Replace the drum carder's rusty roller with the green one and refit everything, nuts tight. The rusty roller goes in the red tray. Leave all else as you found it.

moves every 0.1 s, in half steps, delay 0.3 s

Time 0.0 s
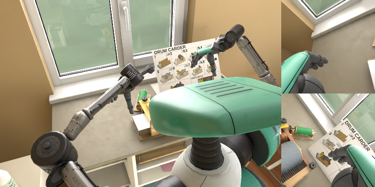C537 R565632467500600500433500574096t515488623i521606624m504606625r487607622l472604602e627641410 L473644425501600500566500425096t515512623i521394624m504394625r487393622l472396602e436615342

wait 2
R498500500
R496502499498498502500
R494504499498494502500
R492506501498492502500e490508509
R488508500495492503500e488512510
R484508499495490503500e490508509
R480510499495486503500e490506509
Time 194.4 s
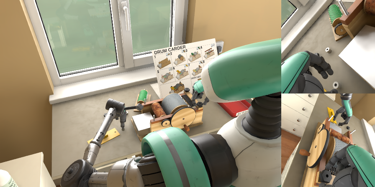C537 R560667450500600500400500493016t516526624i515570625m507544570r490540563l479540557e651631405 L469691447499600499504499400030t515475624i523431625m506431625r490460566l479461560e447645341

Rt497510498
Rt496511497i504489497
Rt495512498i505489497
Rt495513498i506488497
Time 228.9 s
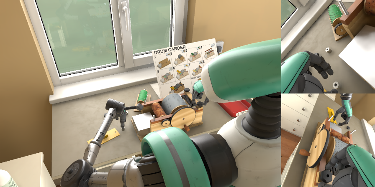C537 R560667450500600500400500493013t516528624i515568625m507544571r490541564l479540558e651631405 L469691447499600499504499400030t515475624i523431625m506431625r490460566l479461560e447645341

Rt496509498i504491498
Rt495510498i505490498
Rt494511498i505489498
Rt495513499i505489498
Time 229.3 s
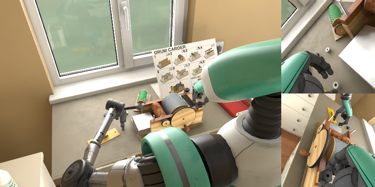C537 R560667450500600500400500493011t514529624i517567625m507544571r490541564l479540558e651631405 L469691447499600499504499400030t515475624i523431625m506431625r490460566l479461560e447645341

Rt496513499i504489498
Rt499513499i502490498
Rt497504499i504498500
Rt497501499i504502500
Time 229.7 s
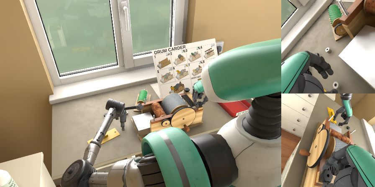C537 R560667450500600500400500493007t504531624i525562625m507544571r490541564l479540558e651631405 L469691447499600499504499400030t515475624i523431625m506431625r490460566l479461560e447645341

Rt496499500i505504500
Rt499497500i502505500
Rt505493500i495507500
Rt513492500i488508500
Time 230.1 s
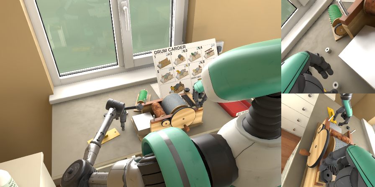C537 R560667450500600500400500493004t498534624i532561625m507544571r490541564l479540558e651631405 L469691447499600499504499400030t515475624i523431625m506431625r490460566l479461560e447645341

Rt516493500i484506500
Rt513497500i488502500
Rt507503499i494496500
Rt502509498i499491499
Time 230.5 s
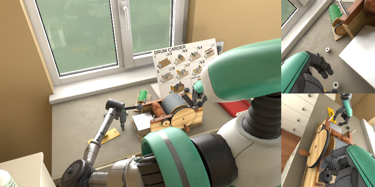C537 R560667450500600500400500493015t507527624i524569625m507544571r490541564l479540558e651631405 L469691447499600499504499400030t515475624i523431625m506431625r490460566l479461560e447645341

Rt501511498i501489498
Rt498509498i501491498
Ri502491498
Rt497508498i503491498
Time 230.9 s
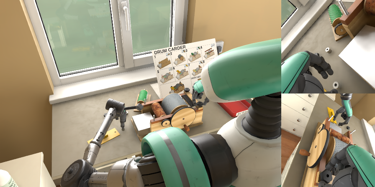C537 R560667450500600500400500493012t516529624i515567625m507544571r490541564l479540558e651631405 L469691447499600499504499400030t515475624i523431625m506431625r490460566l479461560e447645341

Rt496508498i504491498
Rt496509499i504490498
Rt496510499i504490498
Rt497511499i504490498
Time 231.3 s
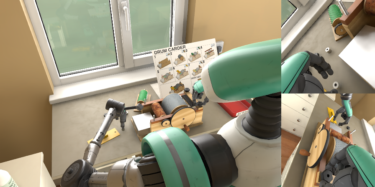C537 R560667450500600500400500493011t513529624i517567625m507544571r490541564l479540558e651631405 L469691447499600499504499400030t515475624i523431625m506431625r490460566l479461560e447645341

Ri503490498
Rt499511498
Rt497501500i502501500
Rt497498500i504504500
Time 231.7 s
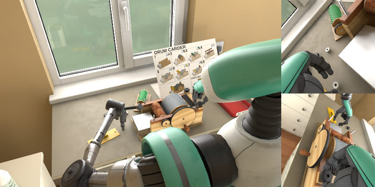C537 R560667450500600500400500493008t506531625i524564626m507544571r490541564l479540558e651631405 L469691447499600499504499400030t515475624i523431625m506431625r490460566l479461560e447645341

Rt498497500i503505500
Rt502496500i498505500
Rt508495500i492505500
Rt512495500i488504500
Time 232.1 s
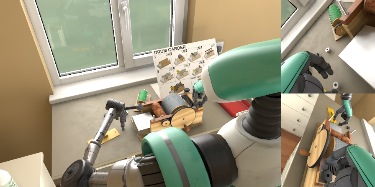C537 R560667450500600500400500493009t502530624i528565626m507544571r490541564l479540558e651631405 L469691447499600499504499400030t515475624i523431625m506431625r490460566l479461560e447645341

Rt512497500i490502500
Rt507502499i494497499
Rt503508499i499492499
Rt501511498i501489498
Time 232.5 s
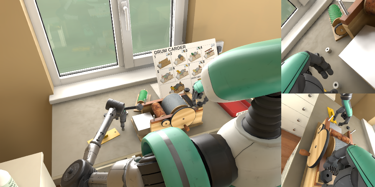C537 R560667450500600500400500493018t514524625i517571626m507544571r490541564l479540558e651631405 L469691447499600499504499400030t515475624i523431625m506431625r490460566l479461560e447645341

Rt498509498i501490498
Rt498508498
hold
Rt499508498i502491498
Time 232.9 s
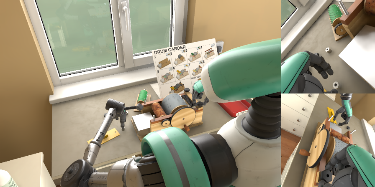C537 R560667450500600500400500493012t517529624i515567625m507544571r490541564l479540558e651631405 L469691447499600499504499400030t515475624i523431625m506431625r490460566l479461560e447645341

Rt499508498
hold
Rt499508498i502491498
hold
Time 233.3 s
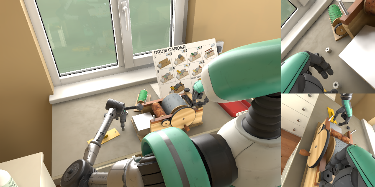C537 R560667450500600500400500493011t514529624i515567625m507544571r490541564l479540558e651631405 L469691447499600499504499400030t515475624i523431625m506431625r490460566l479461560e447645341

Rt499509498i502491498
Rt500499500i501500500
Rt500497500i501503500
Rt500495500i500505500
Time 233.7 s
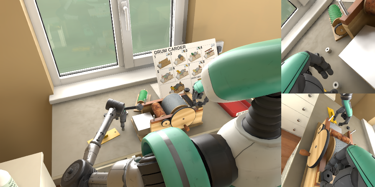C537 R560667450500600500400500493011t513529624i517566625m507544571r490541564l479540558e651631405 L469691447499600499504499400030t515475624i523431625m506431625r490460566l479461560e447645341

Rt500497500
Rt502498500i498503500
Rt504499500i497501500
Rt504499500i497500500
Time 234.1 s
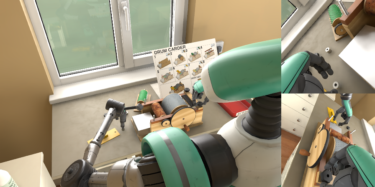C537 R560667450500600500400500493017t512525624i518570625m507544571r490541564l479540558e651631405 L469691447499600499504499400030t515475624i523431625m506431625r490460566l479461560e447645341

Rt503502500i498498500
Rt501506499i500494499
Rt500511499i501490499
Rt500511499i501489499
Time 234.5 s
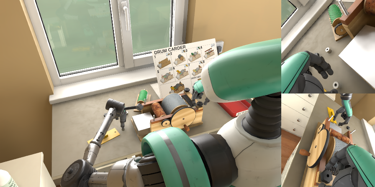C537 R560667450500600500400500493019t516524624i515571625m507544571r490541564l479540558e651631405 L469691447499600499504499400030t515475624i523431625m506431625r490460566l479461560e447645341

Rt498508499i501491499
hold
hold
Rt499508498
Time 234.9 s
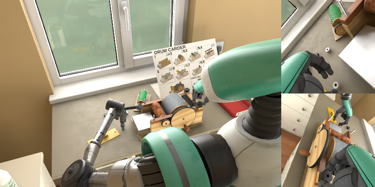C537 R560667450500600500400500493011t516529624i515567626m507544571r490541564l479540558e651631405 L469691447499600499504499400030t515475624i523431625m506431625r490460566l479461560e447645341

hold
hold
hold
hold
hold
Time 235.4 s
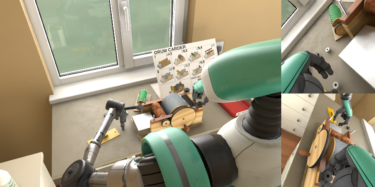C537 R560667450500600500400500493011t515529624i515567626m507544571r490541564l479540558e651631405 L469691447499600499504499400030t515475624i523431625m506431625r490460566l479461560e447645341

Rt501505498i501494498
Rt500499499i500501499
Rt501495500i500505500
Rt500495500
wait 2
Rt499500500
Rt500500501
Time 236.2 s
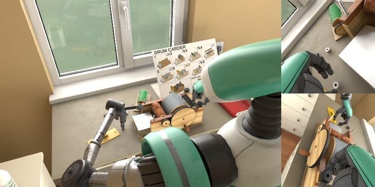C537 R560667450500600500400500493019t516524624i515571626m507544571r490541564l479540558e651631405 L469691447499600499504499400030t515475624i523431625m506431625r490460566l479461560e447645341

Ri500499500m500500501
Rt500499500m499500502r500500502l500499502
hold
Rt500506500i500494500m500499502
Rt500505500
R500498502t500505500i500494500
Rt499500500i500498500
R500500500t500505499i501494498m500500499r500500499
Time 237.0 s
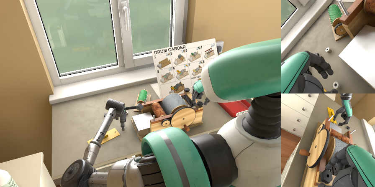C537 R560667450500600500400500493015t515526624i515568626m506544574r490541566l479540559e651631405 L469691447499600499504499400030t515475624i523431625m506431625r490460566l479461560e447645341

Rt500509498i501489497m500500497r500500497l500500497
Rt500511497i501489497l501500497
Ri501489497m500500497r500500497
Rt501511497m500500497r500500497l501501498
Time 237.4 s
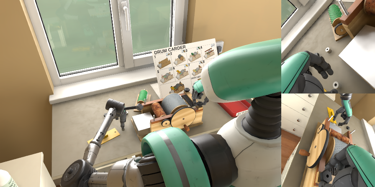C537 R560667450500600500400500493012t515528625i515566625m507543573r490541565l479540559e650631405 L469691447499600499504499400030t515475624i523431625m506431625r490460566l479461560e447645341

Ri502488497m500500497l500500498
Rm500500497r500500497l500500498
Rt500511497m500500497r500500497l500500498
Rm500500497l500501498
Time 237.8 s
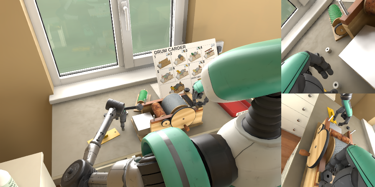C537 R560667450500600500400500493011t516529624i515566625m507544570r490541562l479540556e651631405 L469691447499600499504499400030t515475624i523431625m506431625r490460566l479461560e447645341

R500498500m500500497r500501497l500501498
R498496500
R498496500m500501498l500501498
R500496500r499501499
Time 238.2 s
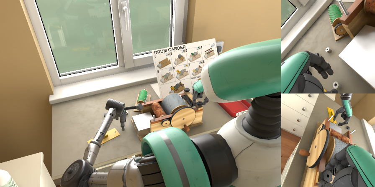C537 R560667450500600500400500493011t516529624i515566626m507544566r490541559l479541553e651631405 L469691447499600499504499400030t515475624i523431625m506431625r490460566l479461560e447645341

R500496500
R500496498
R500494498
R500492500
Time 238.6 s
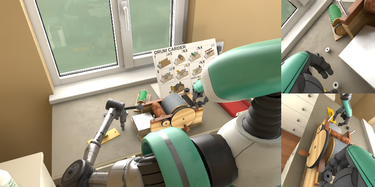C537 R560666450500600500400500493011t515529624i515565626m507545563r490542556l478542551e650631405 L469691447499600499504499400030t515475624i523431625m506431625r490460566l479461560e447645341

R500490500
R500488500
R500490500
hold
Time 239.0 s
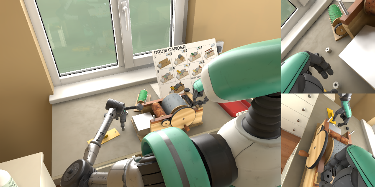C537 R560665450500600500400500493011t515529624i515565626m507545563r490542556l478542551e650630405 L469691447499600499504499400030t515475624i523431625m506431625r490460566l479461560e447645341

hold
hold
R500488502e501490504
R499476506500504500500
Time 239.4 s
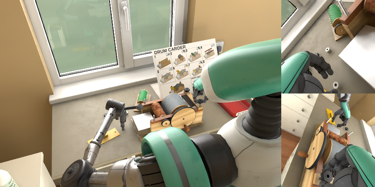C537 R560664450500600500400500493011t515529624i515565626m507545563r490542556l478542551e650630406 L469691447499600499504499400030t515475624i523431625m506431625r490460566l479461560e447645341

R499476520500508500500
R502484535500512500500
R502490554500518500500
R500494570500524500500
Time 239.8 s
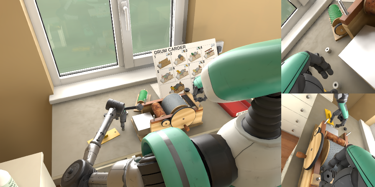C537 R560660452500600500400500496011t515529624i515565626m507545563r490542556l478542551e650628407 L469691447499600499504499400030t515475624i523431625m506431625r490460566l479461560e447645341

R501496582502528500500
R501500589502530499500
R502504585502528499500
R502510577502526500500
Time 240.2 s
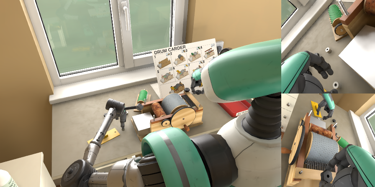C537 R559659467500600499401500513011t515529624i515565626m507545563r490542556l478542551e644628411 L469691447499600499504499400030t515475624i523431625m506431625r490460566l479461560e447645341

R502520568502524500500t502511497r500501499
R502530562502524499500
R502542554502524499500
R502552544502524499500e478506505
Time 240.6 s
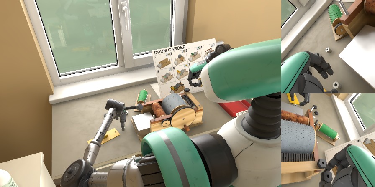C537 R559661484500600499405500532011t515529624i515565626m507545563r490542556l478542551e636627415 L469691447499600499504499400030t515475624i523431625m506431625r490460566l479461560e447645341

R502564535502524499500e483512502
R503572530502526499500e484520498
R501582521502528500500e487528493
R503582513502526500500e492526492
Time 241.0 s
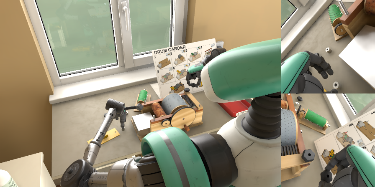C537 R559672494501600499413501549011t516529624i515565626m507545563r490543556l478542551e630629416 L469691447499600499504499400030t515475624i523431625m506431625r490460566l479461560e447645341

R501572506502522499500
R501558502502518499500
R500542500
R500528498
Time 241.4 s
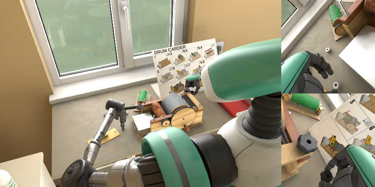C537 R559689498500600499424501564011t516529624i515565626m507545563r490543556l478542551e627634415 L469691447499600499504499400030t515475624i523431625m506431625r490460566l479461560e447645341

R500514498
hold
hold
hold
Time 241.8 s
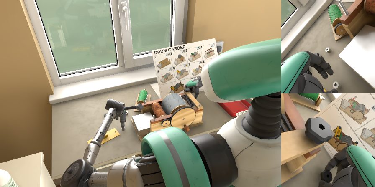C537 R559695498501600500426501567011t516529624i515565626m507545563r490543556l478542551e626637414 L469691447499600499504499400030t515475624i523431625m506431625r490460566l479461560e447645341

hold
R500502500
R500506500
R500508500
R500510500
R500510500500502500500
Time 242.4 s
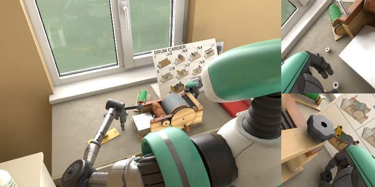C537 R559696498501600500426501567011t516529624i515565626m507545563r490543556l478542551e626637414 L469691447499600499504499400030t515475624i523431625m506431625r490460566l479461560e447645341

R502510500
R502512499
R500498500
hold
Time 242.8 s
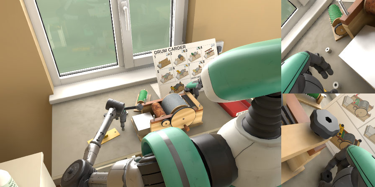C537 R559698498500600500427500568011t516529624i515565625m507545563r490543556l478542551e625638414 L469691447499600499504499400030t515475624i523431625m506431625r490460566l479461560e447645341

R500500500
hold
hold
hold
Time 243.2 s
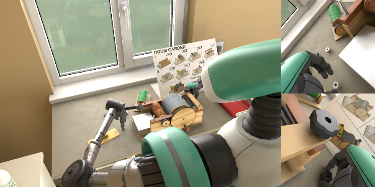C537 R559697498500600500427501568011t516529624i515565626m507545563r490543556l478542551e625638414 L469691447499600499504499400030t515475624i523431625m506431625r490460566l479461560e447645341

Rt500507498i501492498
Rt500502500i500498500
Rt500499500i500501500
Rt500499500i500502500
Rt500498500i500502500
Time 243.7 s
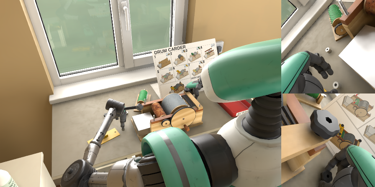C537 R559697498501600500427501568012t516528624i515565626m507545563r490543556l478542551e625638414 L469691447499600499504499400030t515475624i523431625m506431625r490460566l479461560e447645341

Rt500498500i500502500
Rt500495500i500505500m500499503r500499502l500499501
Rm500500506r500497503l501497503
Rm500499507r500498506l501498505
Rm499500506r500499504
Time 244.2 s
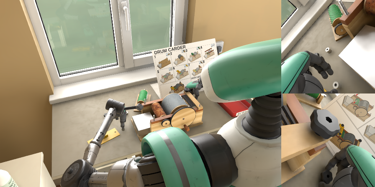C537 R559698498501600500427501568016t516525624i515568626m507545563r490543556l478542551e625638414 L469691447499600499504499400030t515475624i523431625m506431625r490460566l479461560e447645341

Rm499500505l500500502
Rt499500500r500500502l500500502
Rm500500502r500500502
Rr500500502
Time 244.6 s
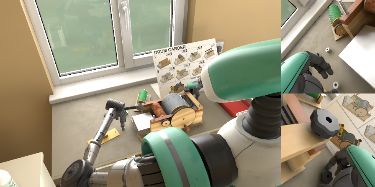C537 R559698498501600500427501568021t516522624i515573626m506544571r490540561l479539556e625638414 L469691447499600499504499400030t515475624i523431625m506431625r490460566l479461560e447645341

Rr500500502l500500502
Rr500500502
Rr500500502
R502494500l501500501
R500478500
R500460500500496500500
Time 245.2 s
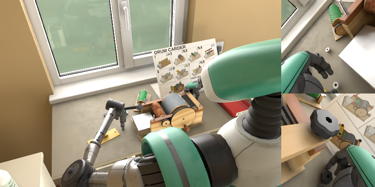C537 R559698498501600500427501568022t515521624i515573626m506543574r490540565l478539559e625638414 L469691447499600499504499400030t515475624i523431625m506431625r490460566l479461560e447645341

R500444500500482502500
R498434500500470502500
R498430500498466500500
R498426500498464500500
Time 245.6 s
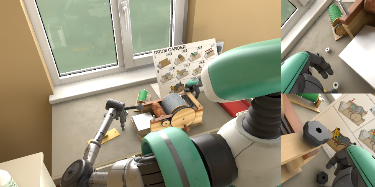C537 R559690498500600500423500564021t515521624i515573626m506543574r490540566l479539559e627635415 L469691447499600499504499400030t515475624i523431625m506431625r490460566l479461560e447645341

R498426500500464502500
R499426498500464502500
R494430490498466500500
R486438482498468500500
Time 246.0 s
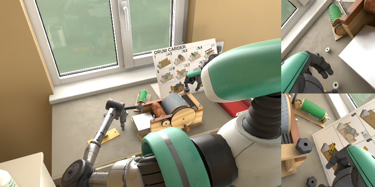C537 R559674498500600500409500541021t515521624i515573626m506543574r490540566l479539559e624629418 L469691447499600499504499400030t515475624i523431625m506431625r490460566l479461560e447645341

R478454472500468500500
R472470462500470500500
R466486455498470501500
R466496453498472501500e498500500
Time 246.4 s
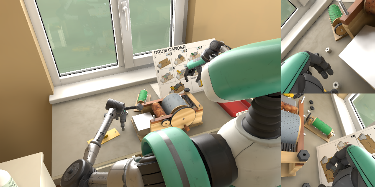C537 R556660493500600501401500513021t515521624i515573626m506543574r490540566l479539559e620623420 L469691447499600499504499400030t515475624i523431625m506431625r490460566l479461560e447645341

R474500463498478500500
R485498476500486500500
R493500488
R499500498
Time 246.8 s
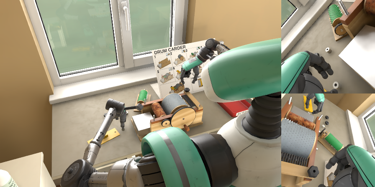C537 R550659485500600500400500496021t515521624i515573626m506543574r490540566l479539559e620623420 L469691447499600499504499400030t515475624i523431625m506431625r490460566l479461560e447645341

R500500500
hold
R500502498
R500510490
R499518485500498500500
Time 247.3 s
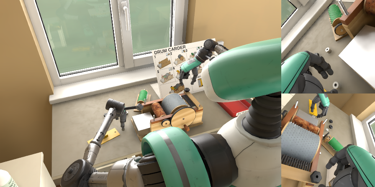C537 R549659483500600500400500493021t515521624i515573626m506543574r490540566l479539559e620624420 L469691447499600499504499400030t515475624i523431625m506431625r490460566l479461560e447645341

R500526490
R501530496
R500526498
R500518498
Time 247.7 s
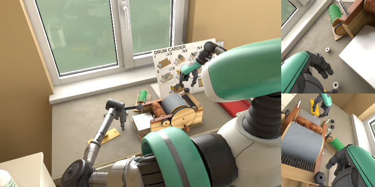C537 R549663481500600500400500492021t515521624i515573626m506543574r490540566l479539559e621626419 L469691447499600499504499400030t515475624i523431625m506431625r490460566l479461560e447645341

R500508500
hold
hold
Rt500501500i499498500
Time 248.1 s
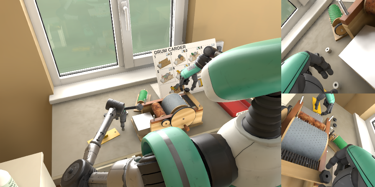C537 R549667481500600500400500493021t515521624i515573626m506543574r490540566l479539559e621628419 L469691447499600499504499400030t515475624i523431625m506431625r490460566l479461560e447645341

Rt500505500i499494500
Ri500494500
Rt500504500i500493499
Rt500504500i501493499
Rt500504500i500498500
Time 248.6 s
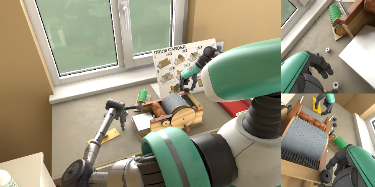C537 R549667481500600500400500493016t515525624i515569626m506543574r490540566l479539559e621628419 L469691447499600499504499400030t515475624i523431625m506431625r490460566l479461560e447645341

Rt500500499
Rt501504499i501494499m500500499r500500499l500500499
Rt501508498i502490497m500500497r500500497l500500497
Ri501490497
Ri501490497m500500497r500500497l501500497
Rm500500497r500500497l501501498
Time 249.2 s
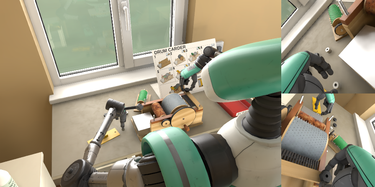C537 R549667481500600500400500493012t515528624i516565626m506544572r490540564l479539557e621628419 L469691447499600499504499400030t515475624i523431625m506431625r490460566l479461560e447645341

Rt500508498i501491498m500500497l501501498
Rm500500497r500500497l500500498
hold
Rm500500497r500501497l500500498
hold
